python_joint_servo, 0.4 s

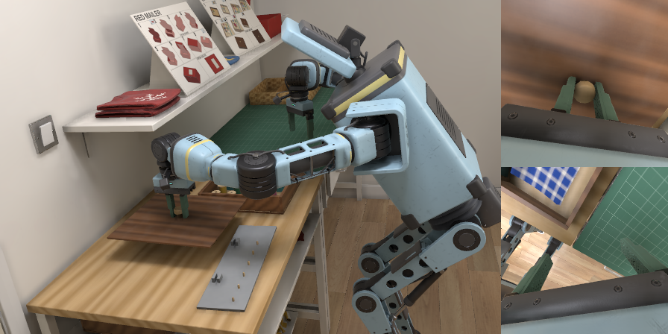R joints 124 48 -74 134 102 -101 42, 367 -182 159, 1 1 -100, 71 -71 0, 110. L joints 118 46 -78 72 -96 96 -67, 624 365 96, 1 0 -100, 100 -3 1, 29. Torso joints 313. Base. Camera -38 1553 749, 31 -87 -37, -95 -29 -11
right.servo_j([2.166, 0.844, -1.283, 2.346, 1.779, -1.769, 0.740])
right.gripper.move(0.110)
left.servo_j([2.064, 0.797, -1.361, 1.251, -1.676, 1.681, -1.164])
left.gripper.move(0.029)
torso.move(0.313)
base.move(0.000, 0.000, 0.000)

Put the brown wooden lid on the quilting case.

right.servo_j([2.166, 0.844, -1.283, 2.347, 1.779, -1.769, 0.741])
left.servo_j([2.069, 0.808, -1.357, 1.271, -1.670, 1.691, -1.154])
left.gripper.move(0.000)
